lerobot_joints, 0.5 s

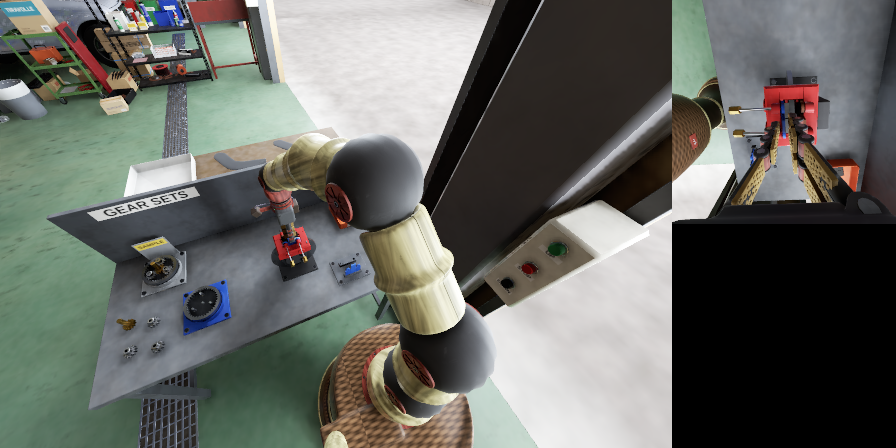R joints -18 8 29 92 0 51 104, 557 171 247, 0 0 -100, 100 7 0, 14. Torso joints 246. Camera 50 170 931, 58 -20 -79, -32 -95 0
{"j1.pos": -17.9, "j2.pos": 7.5, "j3.pos": 29.2, "j4.pos": 91.8, "j5.pos": 0.0, "j6.pos": 50.9, "j7.pos": 104.1, "grip.pos": 11, "t1.pos": 246.4}

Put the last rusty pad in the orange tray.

{"j1.pos": -17.1, "j2.pos": 12.2, "j3.pos": 27.3, "j4.pos": 86.2, "j5.pos": 0.3, "j6.pos": 54.4, "j7.pos": 103.1, "grip.pos": 15, "t1.pos": 246.2}
